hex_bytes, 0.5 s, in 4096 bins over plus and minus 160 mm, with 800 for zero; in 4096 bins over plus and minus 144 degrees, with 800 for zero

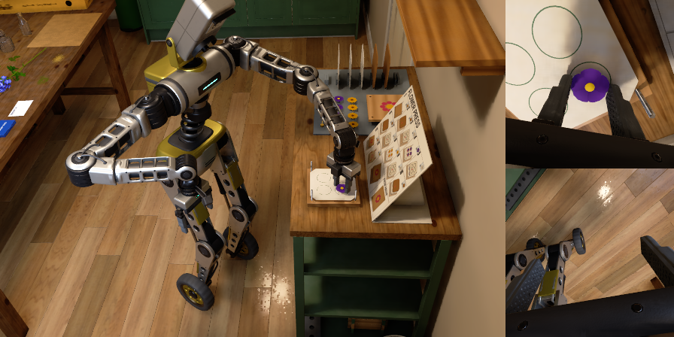R -261 1128 1050, 0 100 0, -59 0 -81, 110. L 218 1205 1232, 0 100 1, 65 0 -76, 40. Base. Camera 1253, -5 67 74, 100 8 0

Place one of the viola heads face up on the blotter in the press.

8008008008008008000008007FF843800800800A61800800800
